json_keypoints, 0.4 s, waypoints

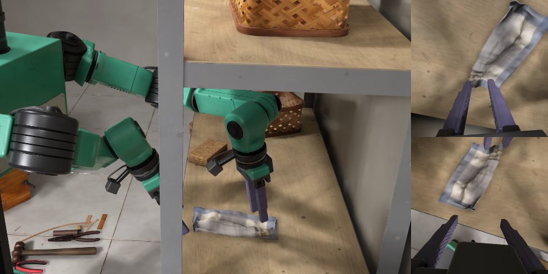R 402 108 638, 41 25 -88, 50 -87 -1, 80. L 560 174 651, 15 15 -98, -69 72 1, 30. Camera 768 -787 1312, -30 85 -44, 94 34 3
{"right": {"points": [352.5, 77.9, 743.8, 376.6, 150.9, 639.0, 426.5, 64.8, 637.9]}, "left": {"points": [542.3, 155.5, 768.0, 542.9, 192.1, 651.0, 577.5, 156.0, 650.6]}}

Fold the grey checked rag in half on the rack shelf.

{"right": {"points": [351.1, 63.4, 748.2, 366.0, 135.6, 641.1, 424.5, 54.5, 641.3]}, "left": {"points": [529.0, 180.1, 766.1, 517.5, 195.4, 645.0, 563.7, 176.6, 648.6]}}
